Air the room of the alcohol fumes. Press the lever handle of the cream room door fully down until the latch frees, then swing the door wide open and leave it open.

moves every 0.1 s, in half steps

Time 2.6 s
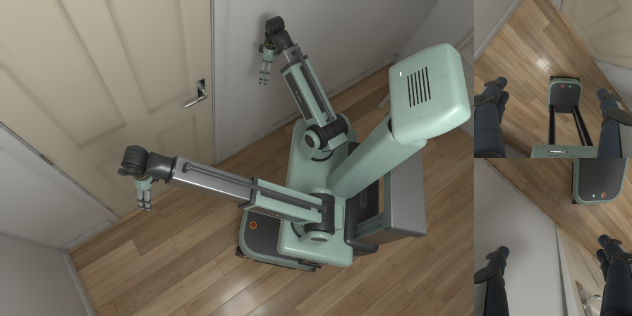C566 R551780485500600500480500402126t500425646i512574647m488574647e563728465 L443758334500600500520500598126t500575645i512426647m488426647e465707330

R500498500 Lt500499500i500501500m500501500
R499500498 L502504509502498501500t500488500i500512500m500512500
R495502497499500502500 L506510524506496502500i500512500m500512500
R489506495501500504500 L513520547511492505500t500490500i500511500m500511500
R486508492500500506500 L517532569518488509500t500493500i500511500m500511500
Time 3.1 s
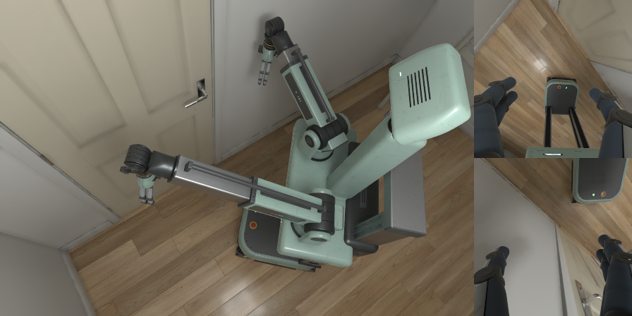C566 R550780485499600500480500402126t500425646i512574647m488574647e563729465 L444760338498600504517497598106t500562646i512440647m488440647e467708332

R482512489502498509500 L523544593524482510500t500494500i500511500m500511500
R479514486502498509500 L529554617530478512500t500494500i500511500m500511500
R473516483499498510500 L534560633534476511500t500494500i500511500m500511500
R472514480497500510500 L536560641536474511500t500493500i500511500m500511500
R473510478495500511500 L537562642539474510500t500492500i500511500m500511500
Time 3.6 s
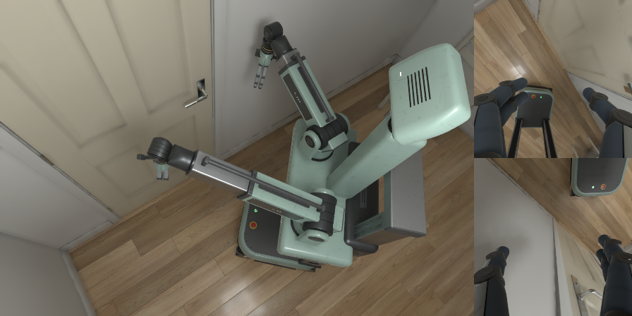C566 R545783482492600500481498402126t500425646i512574647m488574647e562731462 L450771364488596524503476597079t500552646i512457647m488457647e478720342

R473508476495498511500 L539560644539474510500t500491500i500511500m500511500
R473504476494498509500 L541560643541474511500t500491500i500505500m500505500
R472502474494498509500 L541558643541474511500t500491500i500505500m500505500
R472500474492498508500 L543556644541472509500t500491500
R472498474492498508500 L545556644542474507500t500500499
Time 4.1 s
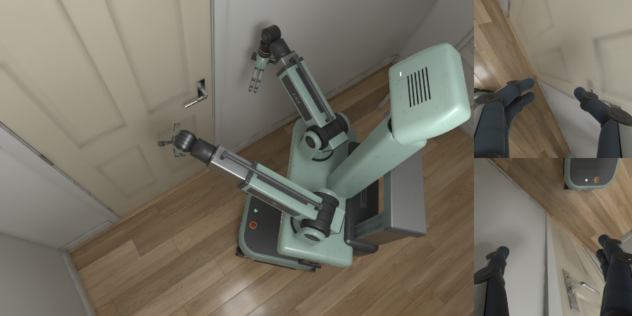C566 R539785476486599495483492402126t500425646i512574647m488574647e561733460 L458784395475585546487450585056t500539646i512466647m488466647e494736355

R474496475492498508500 L547556645544474507500t500491498i500509498m500509498
R474496473492498508500 L548556643544474507500t500499500i500501500m500501500
R474494473490498508500 L550556643546472508500t500490499i500505499m500505499
R475494471490498508500 L552554644546474506500t500499500i500496500m500496500
R476494473490498506500 L550552633544476505500
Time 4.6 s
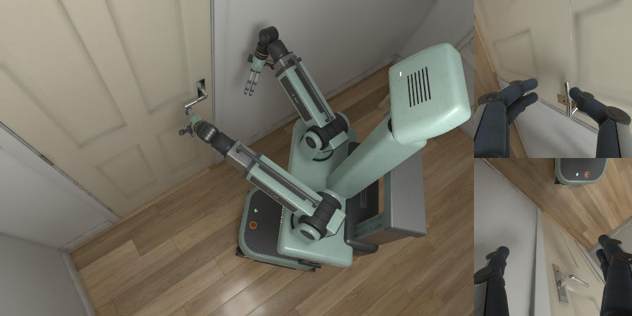C566 R533784471480597488484485402126t500425646i512574647m488574647e559733459 L468795426461566564476425562047t500533645i512469646m488469646e510755370

R479496476492498506500 L544546617540480504500
R482496481495498505500 L536538592534484505500
R488496484495498505500 L529528572526488505500
R492496490 L519518546518492503500
R496496493
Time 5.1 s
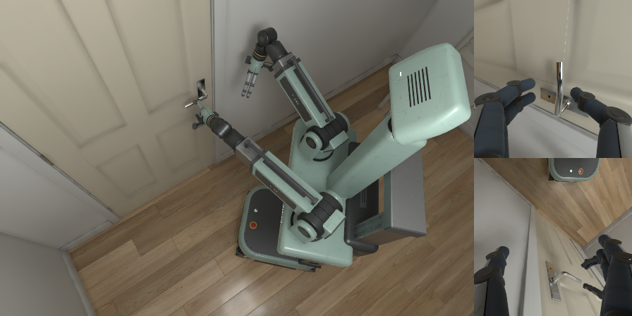C566 R530783467478596484486481403126t500425646i512574647m488574647e558733458 L475802443452551572472414543051t500534645i512466646m488466646e521768381

hold
R499498498 L500500500
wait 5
R499496498 L499496498
hold
hold
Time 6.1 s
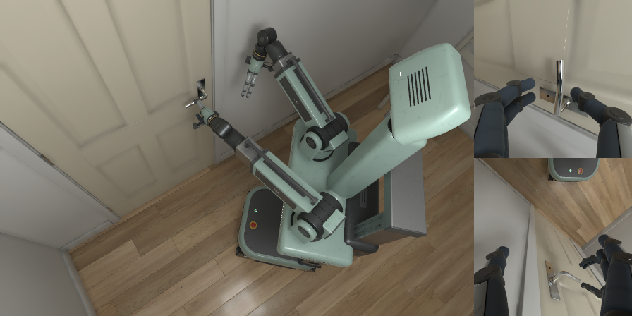C566 R530783467478596484486481403126t500425646i512574647m488574647e558733458 L475802443452550572472414542051t500534645i512466646m488466646e521769381

hold
L498500501
L491504512
L483510525
L470516544
L463520556
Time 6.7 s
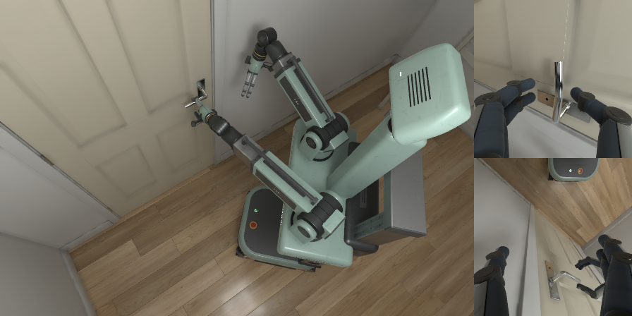C566 R530783467478596484486481403126t500425646i512574647m488574647e558733458 L472803447452550572472414542051t500534645i512466646m488466646e519771385

L463520556
L470518546
L480510528
L491504512
hold
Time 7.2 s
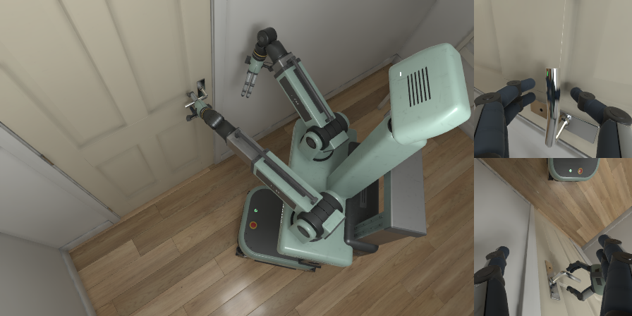C566 R530783467478596484486481403126t500425646i512574647m488574647e558733458 L467807456452550572472414542051t500534645i512466646m488466646e513773393

hold
L500504500t500495501i500505501m500505501
L498510499t500489501i500511501m500511501
L498518501t500488500i500512500m500512500
L497524503t500487500i500513500m500513500
L496530507503500497500t500487500i500513500m500513500
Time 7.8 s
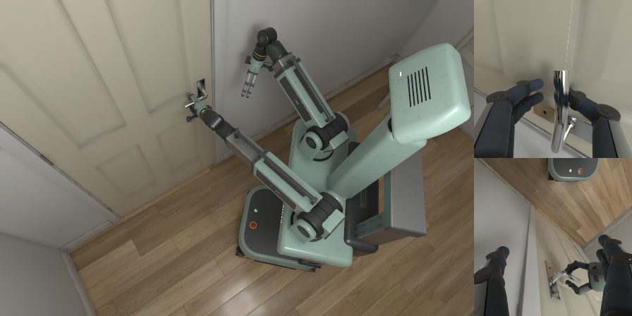C566 R530783467478596484486481403126t500425646i512574647m488574647e558733458 L466810456452550572472414542023t500520646i512480647m488480647e512776394

L496536509506500493500t500496499i500503499m500503499
L497540510509500488500t500486494i500512496m500512496
L501538511513500481500t500496499i500503499m500503499
L508530508517500473500t500486495i500511497m500511497
L513526507521500468500t500479489i500516493m500516493
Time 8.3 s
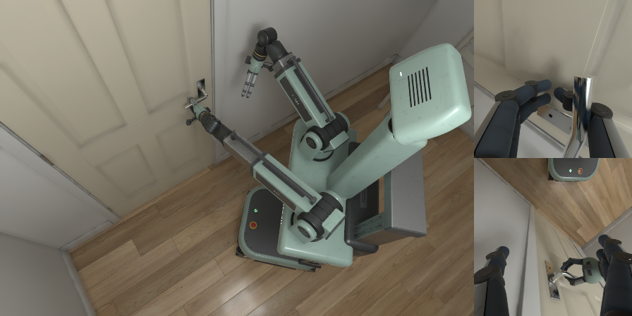C566 R530783467478596484486481403126t500425646i512574647m488574647e558733458 L467817458458549576462414534000t500507642i512492644m488492644e510782394

L514524510522500464500t500476486i500518491m500518491
L518526511524500465500t500485492i500512495m500512495
L519526513524502463500t500492497i500506498m500506498
L521526514524502463500t500497500i500501500m500501500
L521524514526502463500t500513506i500491504m500491504
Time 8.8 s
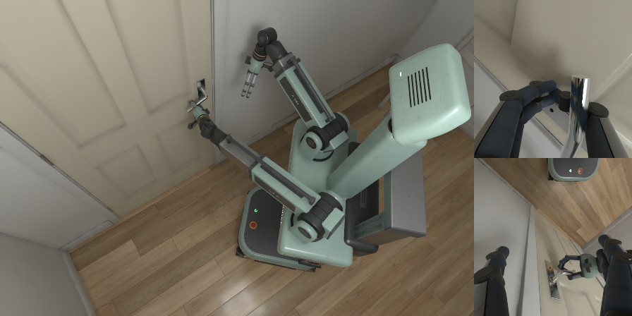C566 R530783467478596484486481403126t500425646i512574647m488574647e558733458 L470820461469546583442421522000t500503641i512497643m488497643e506787393

L523522514524500465500t500514506
L521520514520500470500t500513506
L517516513517500475500t500505503
Lt500499501i500500501m500500501
Lt500496500
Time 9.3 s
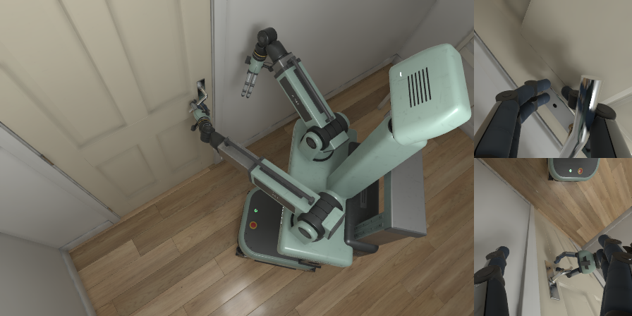C566 R530783467478596484486481403126t500425646i512574647m488574647e558733458 L473823463478540589428432512016t500521648i512488647m488488647e504792392

L505508503503500497500t500493499
Lt500491499
Lt500490498
Lt500491498
Lt500491497
Lt500492497
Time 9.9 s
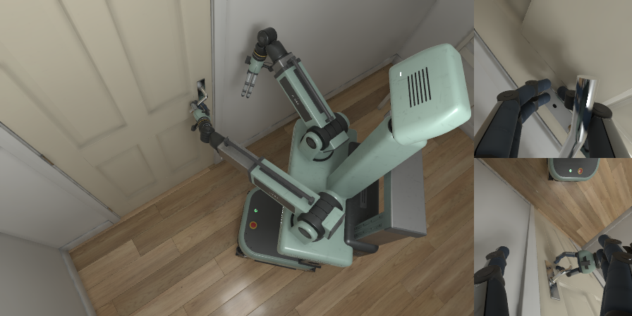C566 R530783467478596484486481403126t500425646i512574647m488574647e558733458 L473823463478540589427433512008t500514647i512489647m488489647e504792392

L507508506505500497500
L511510507508500492500t500494498
L514512510510500486500
L516512510512500485500
L518512511513500483500
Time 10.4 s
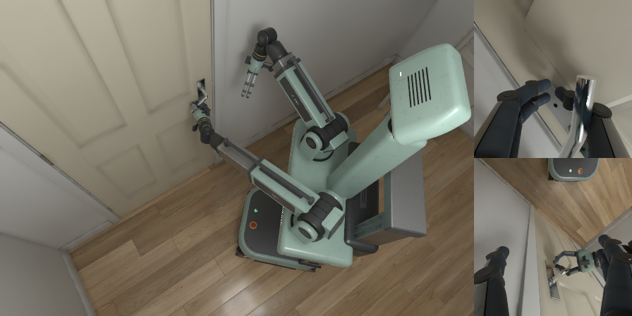C566 R530783467478596484486481403126t500425646i512574647m488574647e558733458 L474823464480537591423437509005t500511645i512489647m488489647e504794392

L518512511513502483500
L518510511513502483500
L517510513513500483500t500496499
L519512513513500483500
L523516514513500483500t500495499
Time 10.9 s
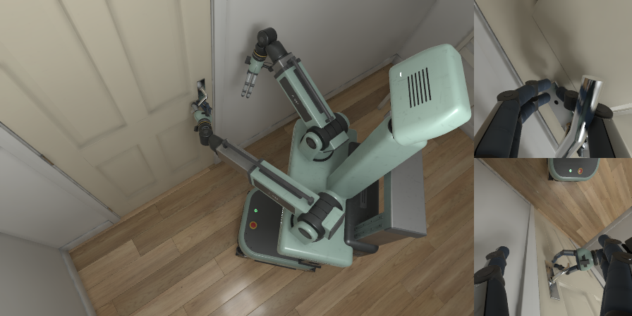C566 R530783467478596484486481403126t500425646i512574647m488574647e558733458 L476823465485532593416446505007t500513645i512489647m488489647e503797391

L498500499497500503500t500494499
hold
Lt500492499
hold
hold
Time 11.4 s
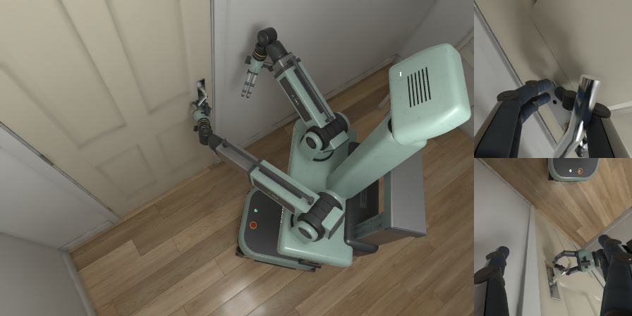C566 R530783467478596484486481403126t500425646i512574647m488574647e558733458 L475823464484534593417445506004t500511645i512489647m488489647e502795391

L505504503
L508506502502500499500
L511506499505502497500t500497499
L517506492508504494500
L525508482510506492500t500498499
L533508469510508492500
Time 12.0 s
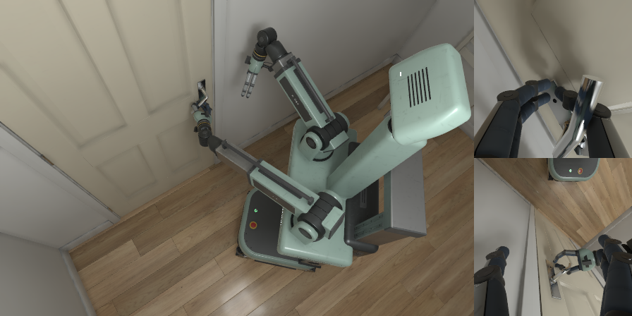C566 R530783467478596484486481403126t500425646i512574647m488574647e558733458 L477822463487531594416447506005t500511645i512489647m488489647e502796389

L542508449510512494500
L547506430509516498500
L549504405507522506500
L547504392504524516500
L540500384500524525500t500496500
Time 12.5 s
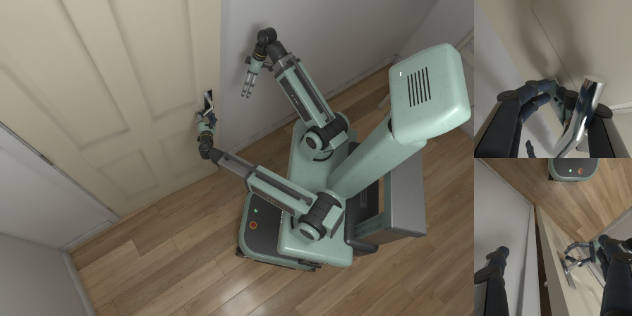C566 R530783467478596484486481403126t500425646i512574647m488574647e558733458 L485822448498528596418445514006t500512645i512489647m488489647e505797375

L532498386496524530500
L524496393495524536500
L517494401492522537500
L512494408492522539500
L509492409490520539500t500497499
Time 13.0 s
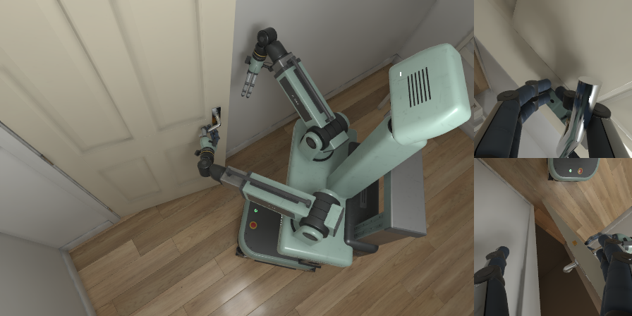C566 R530783467478596484486481403126t500425646i512574647m488574647e558733458 L489821426506533594437428529006t500512646i512489647m488489647e507793357

L507492411490520539500
L507490409492522539500
L506488404492522537500
R495498495 L505488402493524535500t500498499
R482494483498500501500 L505490402494524531500
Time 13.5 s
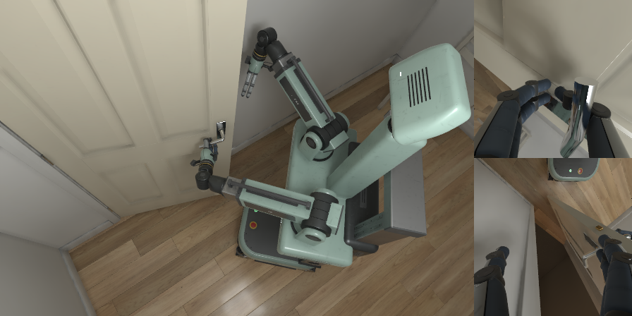C566 R530783467478596484486481403126t500425646i512574647m488574647e558733458 L490818407509541590464417542005t500511645i512489647m488489647e507786343

R465488466495498505500 L506492406495522528500
R442480446490498508500 L506496415497520520500t500499500
R425474429485496511500 L505498427499518512500
R418470417481496510500 L504500443500514506500
R417468412481496510500 L502498459499510504500t500499500
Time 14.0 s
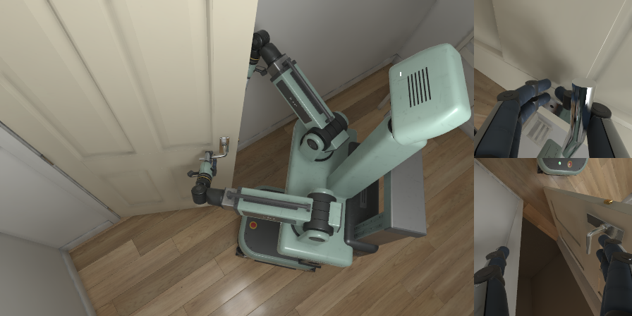C566 R520780457474594478489474404126t500425646i512574647m488574647e551731453 L491817391515545588481414547005t500511645i512489647m488489647e505784331

R420464411480494507500 L500496475497506510500
R422460411480494507500 L496492484498504516500
R425458408478494507500 L493486488497502520500t500499500
R430458412480494507500 L493482488497502518500t500499500
R435460423480494505500 L495480486499502512500t500500499
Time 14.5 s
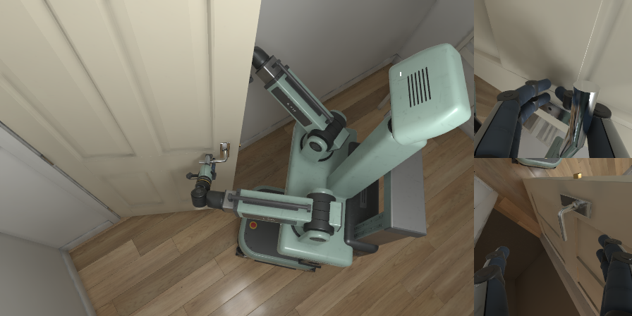C566 R502771437470588462494459409126t500425646i512574647m488574647e539727446 L491815386514548587492413549005t500512646i512489647m488489647e506780329

R444462438483494504500 L495476486t500500499
R453468457485496502500 L496468491t500501500
R466474471487496501500 L495464495
hold
R491492494
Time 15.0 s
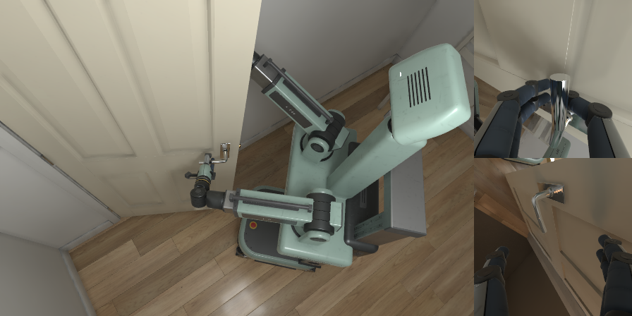C566 R493765427471583453498450413126t500425646i512574647m488574647e530724443 L490809385513548587494413549006t500512645i512489647m488489647e506776327

L500496500
hold
hold
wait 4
R500500500 L501494496t500508500i500492499m500492499
L499486489t500519500i500480499m500480499
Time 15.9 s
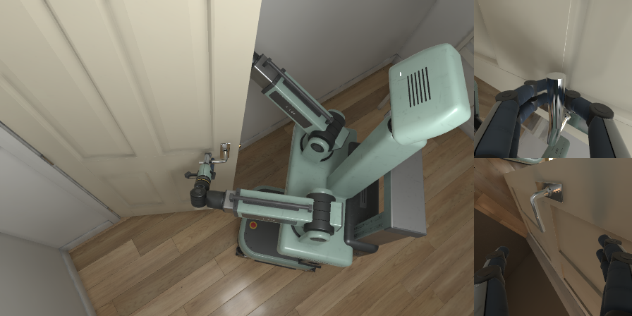C566 R493765427471583452498450414126t500425646i512574647m488574647e530724444 L490808384513548587494413549014t500516645i512486647m488486646e506775327

L497476479t500518500i500482500m500482500
L495470464
L493468440i500495500m500495500
L491474417498500499500
L490494386494498500500
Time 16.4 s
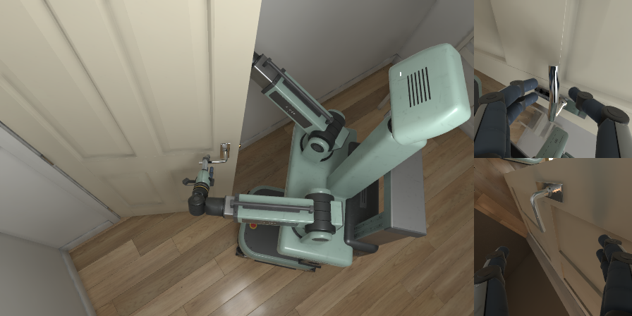C566 R493765427471583452498450414126t500425646i512574647m488574647e530724444 L488803374513549586494413550045t500532645i512470647m488470647e505771320

R501498498 L494518362489498501500
R503498488 L499532347487496501500
R505498472 L504536340487496501500
R509498451501498498500 L511534340487494501500
R511498433499496498500 L517534339485494502500
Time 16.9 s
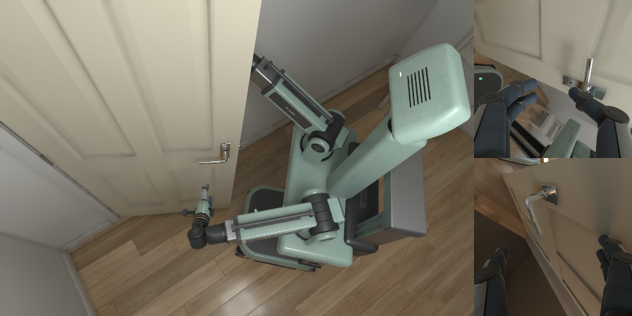C566 R494765423471583452498450414126t500425646i512574647m488574647e531724441 L488809345510555583493417556045t500532645i512470647m488470647e507772298

R512498412499494498500 L523532339485494502500
R515500388499492496500i500505498 L530532338485492502500
R516498366499490496500i500507498 L536530338484490504500
R516498349497490495500i500508497 L542528339484490504500
R511496340497490495500i500508497 L549526343483490504500
